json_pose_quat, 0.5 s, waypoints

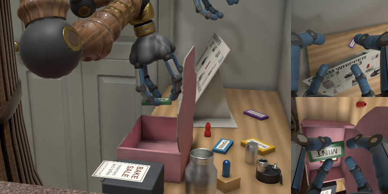R 418 -129 164, 29 -7 -95, 45 -87 20, 50, tips 0 -37 179, 32 0 177, 0 32 177, -38 2 179. L 724 255 371, 58 -41 -71, 0 -86 50, 90, tips 0 55 179, 55 0 178, 0 -54 178, -54 0 178. Base. Camera 188 -1175 494, 15 94 -30, 99 -16 0
{"right": {"position": [0.418, -0.129, 0.164], "rotation": [0.070, 0.957, 0.248, 0.135], "gripper": 0.050, "thumb": [0.000, -0.037, 0.179], "index": [0.032, 0.000, 0.177], "middle": [0.000, 0.032, 0.177], "ring": [-0.038, 0.002, 0.179]}, "left": {"position": [0.724, 0.255, 0.371], "rotation": [0.248, 0.921, 0.080, 0.291], "gripper": 0.090, "thumb": [0.000, 0.055, 0.179], "index": [0.055, 0.000, 0.178], "middle": [0.000, -0.054, 0.178], "ring": [-0.054, 0.000, 0.178]}, "base": [0.000, 0.000, 0.000]}

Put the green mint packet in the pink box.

{"right": {"position": [0.419, -0.169, 0.079], "rotation": [0.074, 0.973, 0.190, 0.107], "gripper": 0.034, "thumb": [0.000, -0.033, 0.177], "ring": [-0.031, -0.003, 0.176]}, "left": {"position": [0.724, 0.254, 0.370], "rotation": [0.247, 0.921, 0.080, 0.291], "middle": [0.000, -0.055, 0.178], "ring": [-0.055, 0.000, 0.178]}}
